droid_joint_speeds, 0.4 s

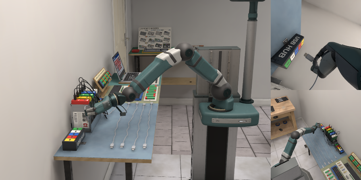R joints 63 39 88 -25 -72, 391 -698 140, -17 -92 -35, 97 -22 12, 0, tips 17 37 106, 19 51 108, 6 45 63. Torso joints 494. Base. Camera 1790 -327 681, -95 -8 -29, -8 100 -2

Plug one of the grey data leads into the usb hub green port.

[0.07, 0.22, -0.14, -0.31, -0.54, 1.00, 0.000, 0.000, 0.000, 0.000, 0.000, 0.000, 0.000, 0.000, 0.000, 0.000, 0.000, 0.000, 0.000]
